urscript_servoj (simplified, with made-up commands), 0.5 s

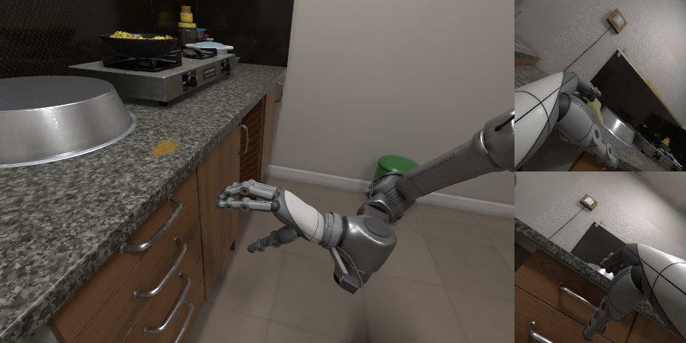R joints 24 32 -61 117 -62 -66 87, 585 -65 69, 89 8 -45, 45 4 89, 104, tips 9 -10 133, 25 113 135, 6 113 135, -12 113 132. L joints 10 36 20 125 83 -42 49, 596 322 247, 32 -95 -2, -89 -29 -35, 104, tips 9 10 133, 25 -112 135, 7 -113 135, -11 -113 131. Torso joints 508. Camera 481 289 399, 19 -85 -50, -97 -24 5
right: servoj([0.4191, 0.5623, -1.0593, 2.0375, -1.0817, -1.1555, 1.5203])
right: rq_move(0)
right: set_thumb([0.009, -0.010, 0.133])
right: set_index([0.025, 0.113, 0.135])
right: set_middle([0.006, 0.113, 0.135])
right: set_ring([-0.012, 0.113, 0.132])
left: servoj([0.1673, 0.6232, 0.3489, 2.1889, 1.4525, -0.7312, 0.8630])
left: rq_move(0)
left: set_thumb([0.009, 0.010, 0.133])
left: set_index([0.025, -0.112, 0.135])
left: set_middle([0.007, -0.113, 0.135])
left: set_ring([-0.011, -0.113, 0.131])
set_torso([0.508])

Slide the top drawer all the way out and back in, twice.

halt
